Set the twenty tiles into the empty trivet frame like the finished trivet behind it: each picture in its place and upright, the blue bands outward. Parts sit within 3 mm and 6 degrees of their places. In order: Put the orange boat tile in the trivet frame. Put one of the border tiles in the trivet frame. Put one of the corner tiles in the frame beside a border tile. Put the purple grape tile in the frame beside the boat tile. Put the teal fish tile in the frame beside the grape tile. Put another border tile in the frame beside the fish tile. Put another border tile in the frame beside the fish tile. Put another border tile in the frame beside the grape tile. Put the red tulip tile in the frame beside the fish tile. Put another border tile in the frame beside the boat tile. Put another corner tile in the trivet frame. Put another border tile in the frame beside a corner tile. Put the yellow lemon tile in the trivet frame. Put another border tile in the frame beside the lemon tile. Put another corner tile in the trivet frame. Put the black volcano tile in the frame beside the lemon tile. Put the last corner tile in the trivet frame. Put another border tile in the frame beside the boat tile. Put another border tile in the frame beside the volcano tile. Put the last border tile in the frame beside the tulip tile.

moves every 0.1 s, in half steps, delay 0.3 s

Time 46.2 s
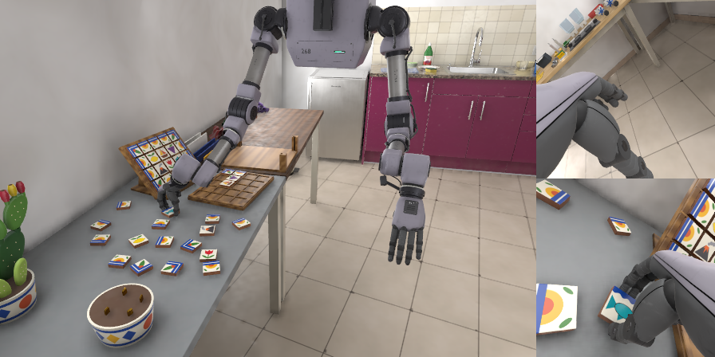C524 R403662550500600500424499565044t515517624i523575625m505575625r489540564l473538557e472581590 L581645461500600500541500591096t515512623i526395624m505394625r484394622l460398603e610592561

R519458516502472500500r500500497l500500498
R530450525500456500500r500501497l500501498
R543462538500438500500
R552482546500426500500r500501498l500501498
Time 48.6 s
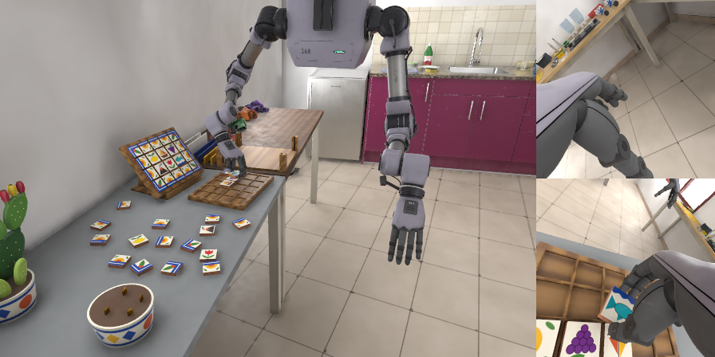C524 R463648601499600499571500430043t515517624i523575626m505575625r488542556l472540551e464562686 L581645461500600500541500591096t515512623i526395624m505394625r484394622l460398603e610592561

R509506511502482498500
hold
hold
hold
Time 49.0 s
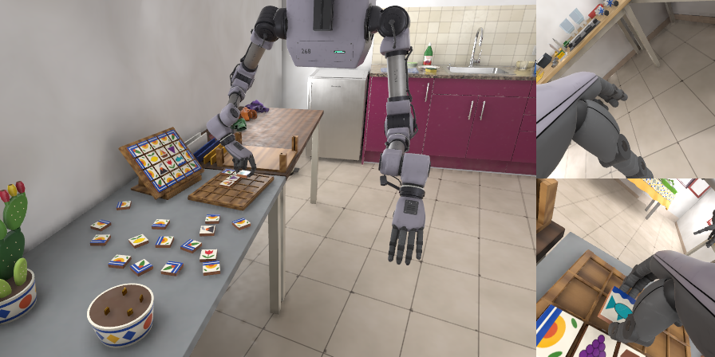C524 R470651607500600499591500458043t515517624i523575626m505575625r488542556l472540551e468567684 L581645461500600500541500591096t515512623i526395624m505394625r484394622l460398603e610592561

R502516498505500512500t501508499i500496499m500496499
R506530495510500523500t501500500i500499500m500499500
R508528495508502519500t500499500i500501500m500501500
R502516498
R496508502m500501500
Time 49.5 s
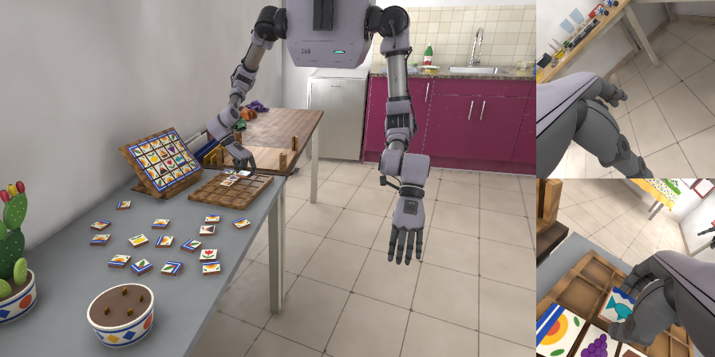C524 R469652607497600501591503458043t515517624i523575626m505575625r488542556l472540551e472570682 L580645461500600500541500591096t515512623i526395624m505394625r484394622l460398603e610592561

R498506500t499500500i500501500m500501500
Rt500496500i500505500m500504500
Rt500493500i501508500m500507500r500499504l500499503
Rt500495500i501506500m500509500r500498506l500499504
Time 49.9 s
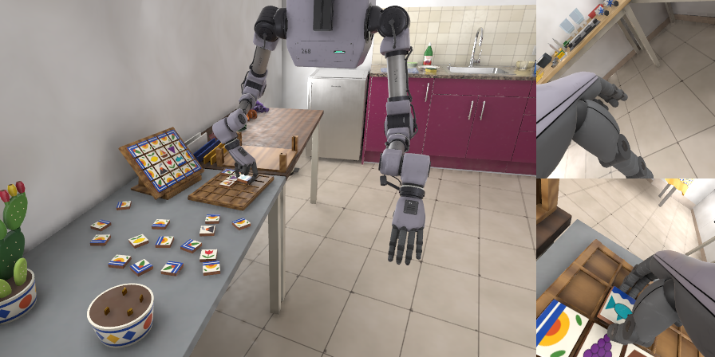C524 R470656607489599505590512458047t515515625i523576626m505576625r488542556l472540551e482575680 L580645461500600500541500591096t515512623i526395624m505394625r484394622l460398603e610592561

Rt500498500m500504500r500498507l500499505
R500498500500500498500t500501500r500499505l500499505
R498484502495500488500m500499500r500500504
R494468500490500477500t500499500i500502500m500502500l500499503
